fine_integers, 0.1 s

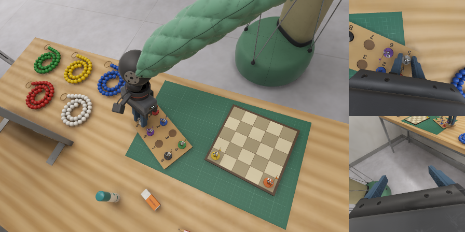R 654 -40 144, -12 85 -52, 98 20 9, 110. L 968 530 21, 33 17 -93, 46 -89 0, 24. Camera 847 858 607, 2 -45 -89, -92 34 -19
65383,-3984,14396,-13840,-17731,-8778,11000,96750,52980,2090,-29121,-7134,-5698,2434

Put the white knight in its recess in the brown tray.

65380,-3973,14390,-13835,-17729,-8767,11000,96654,52936,2149,-28670,-7015,-6883,3934
